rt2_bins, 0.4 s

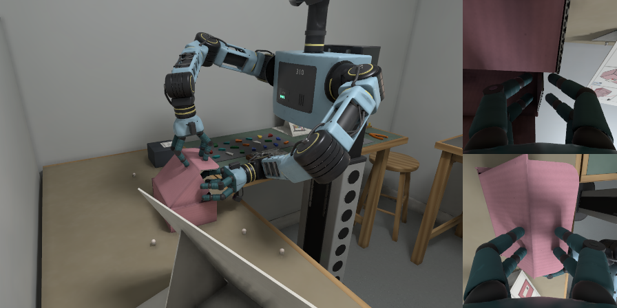R 473 5 176, -14 0 -99, -99 -1 14, 44, tips 19 -30 131, 19 30 131, -19 30 131, -19 -30 131. L 479 93 115, 99 7 -9, -7 100 -6, 22, tips 19 19 130, 19 -19 131, -19 -19 131, -19 17 130. Base. Camera 736 806 521, -41 -84 -37, -90 43 1

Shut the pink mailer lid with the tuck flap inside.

0 128 128 128 128 128 128 154 128 128 128 128 128 128 128 128 128 128 128 128 115 164 144 159 157 89 199 128 125 128 128 128 128 128 129 128 128 128 128 128 128 128
